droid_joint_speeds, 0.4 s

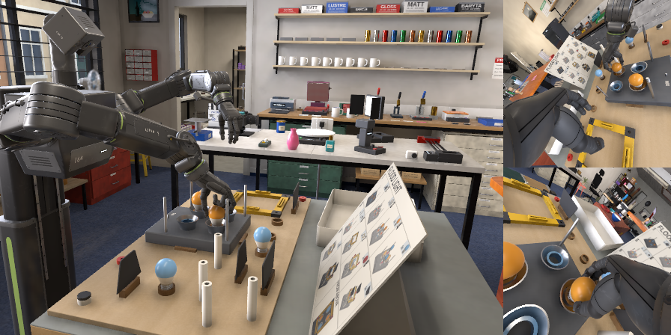R joints 109 35 -120 106 68 -44 59, 549 -77 103, -2 -1 -100, 90 43 -2, 36, tips 11 15 104, 21 64 105, 5 64 105, -8 33 50, -18 33 45. L joints 127 62 -114 114 105 -55 7, 491 196 248, 0 0 -100, -73 68 0, 49, tips 13 -9 104, 20 -70 105, 5 -70 106, -8 -34 55, -18 -32 50. Torso joints 734. Base. Camera 859 -964 476, -23 94 -26, 97 25 3

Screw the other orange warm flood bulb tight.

[0.08, -0.60, -0.08, -0.26, 0.33, -1.06, 1.78, 0.75, 0.000, 0.000, 0.000, 0.000, 0.000, 0.000, 0.000, 0.000, 0.000, 0.000, 0.001, -0.002, -0.001, 0.003, -0.002, 0.00, 0.00, 0.00, 0.00, 0.00, 0.00, 0.00, 0.39, 0.000, 0.000, 0.000, 0.000, 0.000, 0.000, 0.000, 0.000, 0.000, 0.000, 0.000, 0.000, 0.000, 0.000, 0.000, -0.001, 0.000, 0.000, 0.000]
